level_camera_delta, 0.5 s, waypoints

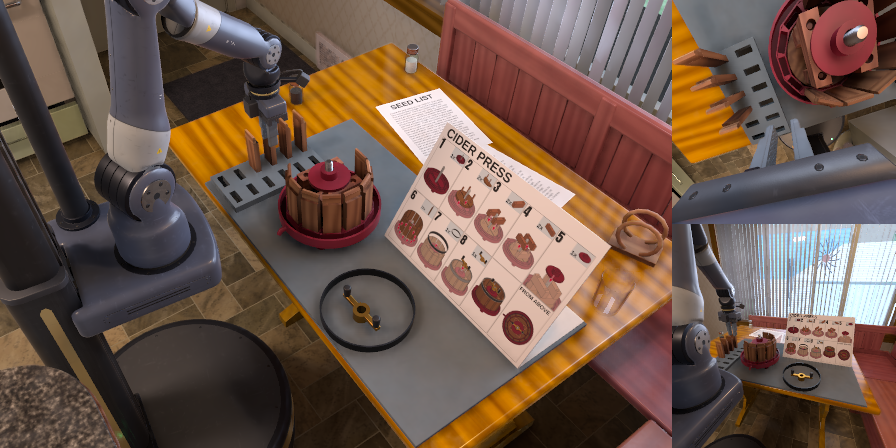R -153 904 1105, 1 100 -1, 52 -1 -86, 22. Base. Camera 1862, 0 73 68, 100 0 0

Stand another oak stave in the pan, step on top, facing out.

R467502551500587500500 B500500500
